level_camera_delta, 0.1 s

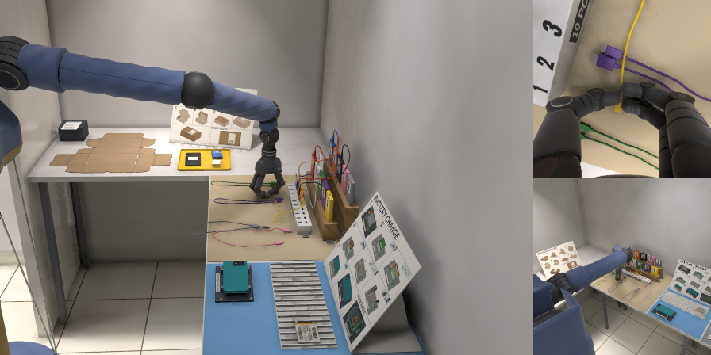R 30 1008 2026, 0 100 1, -87 0 -50, 0, tips 0 -12 158, 15 8 159, -15 10 160. Base. Camera 1012, 1 42 91, 100 -3 0

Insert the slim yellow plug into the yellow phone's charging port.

R500485500t500502499i500500499m500497499 B500500500
